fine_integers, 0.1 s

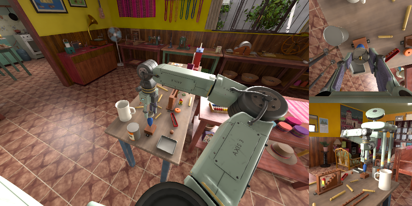R 603 202 169, 0 0 -100, 95 -32 0, 44. Base. Camera 235 31 584, 71 27 -65, 36 -93 0
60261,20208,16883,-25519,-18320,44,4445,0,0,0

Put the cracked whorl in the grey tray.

60261,20208,17683,-25505,-18332,40,3512,-4,-2,0
